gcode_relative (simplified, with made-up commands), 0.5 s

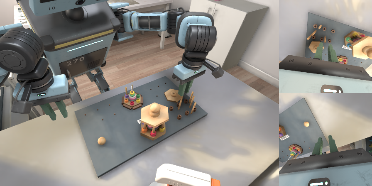R 487 -226 166, 0 0 -100, -34 -94 0, 21. L 627 181 127, 0 0 -100, -9 -100 0, 18. Base. Camera 850 -210 531, -56 44 -71, 62 79 1

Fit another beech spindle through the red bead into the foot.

T2 G91 G1 X0.0 Y0.3 Z-30.1
